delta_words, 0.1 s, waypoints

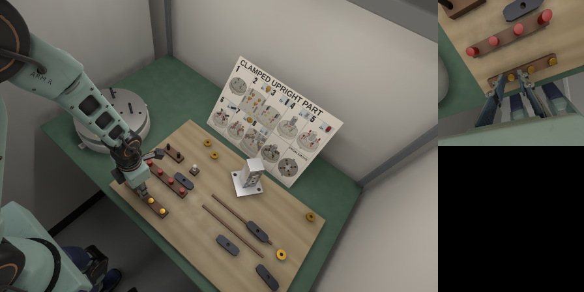R -166 773 323, 0 100 0, 69 0 -73, 33. Base. Camera 821, 10 83 55, 99 -12 0

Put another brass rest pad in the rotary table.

R down 1 tipnear 1 cw 1 close 10 B500500500
